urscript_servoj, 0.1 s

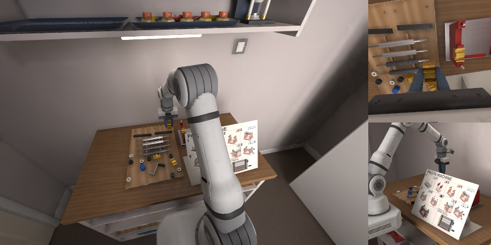R joints -12 34 92 0 55 12, 621 116 1042, -1 0 -100, 0 -100 0, 25. Torso joints 569. Base. Camera 6 135 1608, 73 -14 -67, -18 -98 0
servoj([-0.2033, 0.5848, 1.6134, 0.0026, 0.9517, 0.2064])
rq_move(198)
set_torso([0.569])
set_base([0.000, 0.000, 0.0000])

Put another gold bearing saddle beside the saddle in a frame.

servoj([-0.1158, 0.6339, 1.5198, 0.0033, 0.9905, 0.1064])
rq_move(255)
set_base([0.000, 0.000, -0.0003])
